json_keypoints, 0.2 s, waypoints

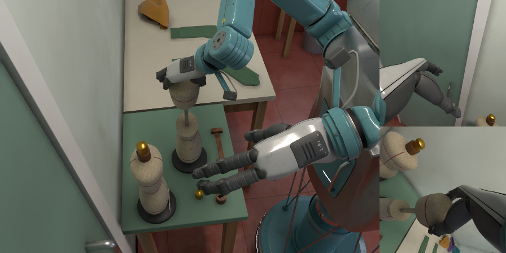R 496 -163 354, -7 -49 -87, 99 -15 0, 75, tips 15 4 125, 24 96 127, 6 93 125. L 463 202 558, 59 -46 -67, -74 -64 -21, 96, tips 15 12 123, 21 -106 124, 4 -106 125. Base. Camera 535 466 967, -4 -62 -78, -99 12 -4
{"right": {"points": [505.0, -103.7, 458.0, 449.4, -156.0, 353.8, 543.4, -170.2, 354.2], "thumb": [15.5, 4.4, 124.8], "index": [23.7, 95.7, 126.9], "middle": [6.4, 93.2, 125.3]}, "left": {"points": [392.4, 256.7, 637.7, 420.6, 164.7, 545.5, 505.9, 239.3, 570.0], "thumb": [15.1, 11.9, 123.1], "index": [21.2, -105.6, 124.3], "middle": [4.1, -106.2, 125.3]}, "base": [0.0, 0.0, 0.000]}

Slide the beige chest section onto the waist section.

{"right": {"points": [505.0, -103.7, 453.0, 457.0, -157.1, 348.8, 535.9, -169.0, 349.2], "thumb": [15.1, 30.3, 122.8], "index": [23.6, 90.0, 128.0], "middle": [6.6, 77.2, 123.4]}, "left": {"points": [392.2, 256.8, 637.8, 420.3, 164.8, 545.6, 505.7, 239.4, 570.1]}, "base": [0.0, 0.3, 0.000]}
